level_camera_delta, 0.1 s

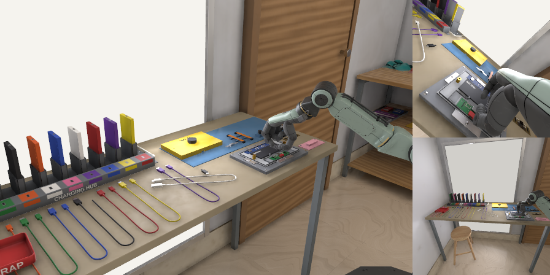R 259 547 1189, -5 100 4, -74 -7 67, 6, tips 22 38 129, 24 74 131, 8 52 88, -13 49 79. Base. Camera 1388, 1 39 92, 100 -1 0

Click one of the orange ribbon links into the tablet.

R485499518500481500501t500501500i500500500m500500501r500500500 B500500500
